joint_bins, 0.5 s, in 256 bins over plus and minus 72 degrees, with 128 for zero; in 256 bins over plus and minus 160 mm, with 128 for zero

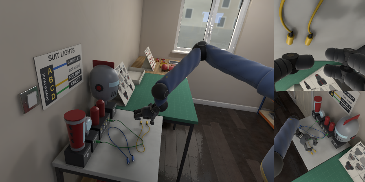R joints 105 48 -124 117 -83 -42 136, 771 -445 68, 50 -47 -73, 82 52 23, 16, tips 0 -20 159, 15 18 160, -15 18 160. Torso joints 666. Base. Camera 564 514 707, 23 -88 -41, -95 -29 8

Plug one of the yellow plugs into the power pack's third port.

136 118 110 125 129 150 161 27 128 128 128 128 128 128 128 128 128 124 128 128 128
